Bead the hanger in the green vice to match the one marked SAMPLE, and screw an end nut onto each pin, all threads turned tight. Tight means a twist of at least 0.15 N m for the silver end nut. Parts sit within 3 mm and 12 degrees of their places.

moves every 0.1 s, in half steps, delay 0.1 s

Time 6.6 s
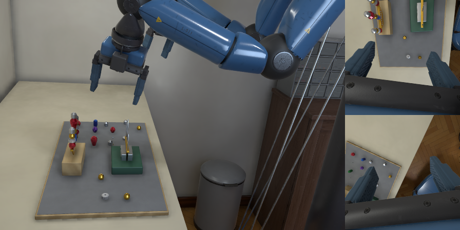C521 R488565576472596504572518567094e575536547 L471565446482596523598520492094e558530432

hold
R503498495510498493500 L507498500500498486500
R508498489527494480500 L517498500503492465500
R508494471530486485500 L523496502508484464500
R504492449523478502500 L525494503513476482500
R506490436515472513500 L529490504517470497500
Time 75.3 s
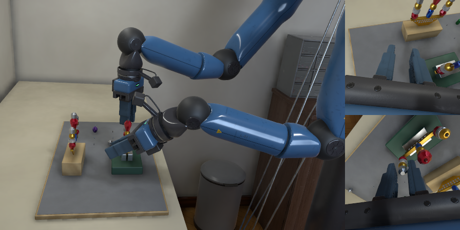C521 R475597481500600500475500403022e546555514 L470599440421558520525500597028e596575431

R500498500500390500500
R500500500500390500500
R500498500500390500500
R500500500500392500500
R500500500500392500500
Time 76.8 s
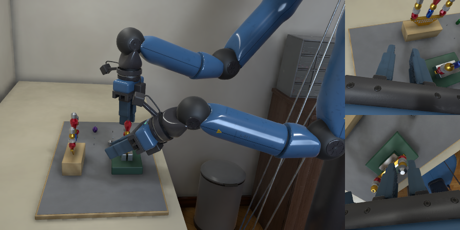C521 R475597481500600500528500596022e546554514 L470599440421558520525500597028e596575431

R502498501500434500500
R500498500500472500500
hold
R500500500
hold
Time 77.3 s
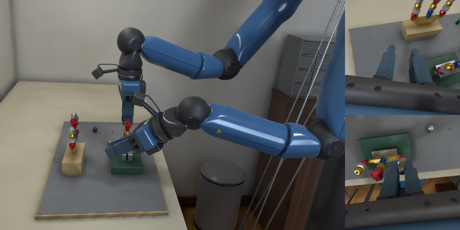C521 R475597481500600500476500597014e546554514 L470599440421558520525500597028e596575431

hold
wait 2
R500500500500546500500
R500500500500592500500
R500500500500608500500
R500500500500610500500
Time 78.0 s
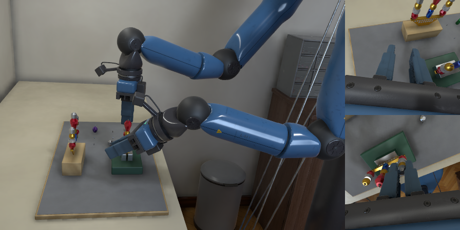C521 R475597481500600500521500598014e546554514 L471599440421558520525500597028e596575431

R500500500500610500500
R500500500500610500500
R500500500500610500500
R502500501500610500500
R502500501500612500500
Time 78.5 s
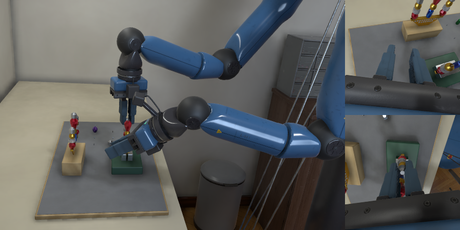C521 R475597481500600500595500532014e546554514 L470599440421558520525500597028e596575431

R502500501500612500500
R502500501500610500500
R502500501500610500500
R502500501500610500500
R502500501500610500500
